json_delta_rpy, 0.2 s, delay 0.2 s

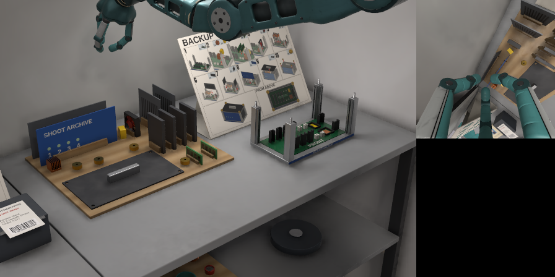R 782 -244 300, 43 -7 -90, -76 52 -40, 22, tips 0 -19 152, 17 10 152, -17 10 152. Base. Camera -21 1080 816, 32 -83 -46, -93 -36 -1

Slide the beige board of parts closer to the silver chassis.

{"arm": {"position": {"x": 0.1, "y": -0.1, "z": -17.8}}}
